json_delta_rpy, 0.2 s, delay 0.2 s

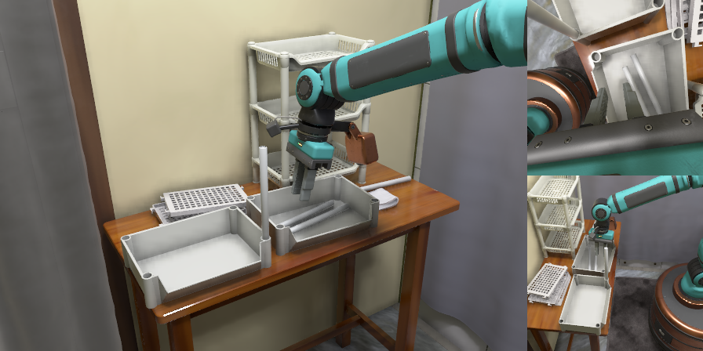R 606 188 121, 0 20 -98, 100 1 0, 26. Camera -232 623 598, 84 -35 -42, -40 -92 -3

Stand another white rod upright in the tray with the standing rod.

{"arm": {"position": {"x": 10.2, "y": -6.5, "z": -5.4}, "rotation": {"roll": -6.8, "pitch": -0.7, "yaw": 3.9}}}
